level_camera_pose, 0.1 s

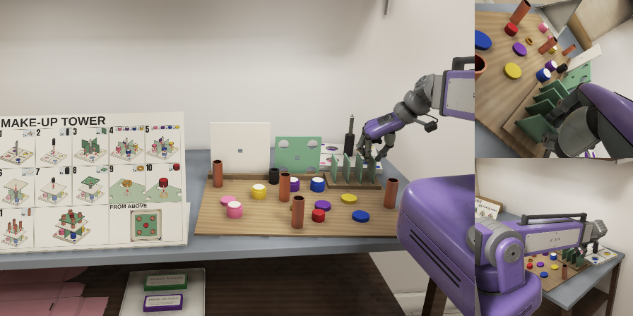R 374 451 1051, 0 97 24, -100 0 4, 14, tips 15 33 122, 24 62 123, 6 62 122, -8 31 78, -18 32 70. Base. Camera 538, 0 39 92, 100 1 0
R594613513500597524400500504014t500500500i500500500m500500500r500500500l500500500 B500500500

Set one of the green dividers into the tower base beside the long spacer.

R594614513501597524400500504004t500506500i500497499m500496500
